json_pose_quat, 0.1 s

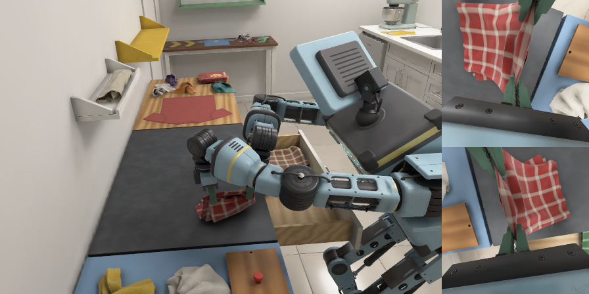R 517 16 914, 23 -2 -97, 2 -100 3, 7. L 633 25 912, -11 0 -99, -3 100 0, 4. Base. Camera 658 977 1600, -5 -88 -46, -100 8 -4
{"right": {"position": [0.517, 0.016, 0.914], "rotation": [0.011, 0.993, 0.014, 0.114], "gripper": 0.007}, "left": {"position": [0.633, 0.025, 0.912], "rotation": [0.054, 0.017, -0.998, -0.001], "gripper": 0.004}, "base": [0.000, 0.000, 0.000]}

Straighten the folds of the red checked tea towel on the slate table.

{"right": {"position": [0.514, 0.014, 0.942], "rotation": [0.009, 0.993, 0.031, 0.110], "gripper": 0.005}, "left": {"position": [0.629, 0.028, 0.940], "rotation": [0.054, 0.034, -0.998, 0.000], "gripper": 0.000}}
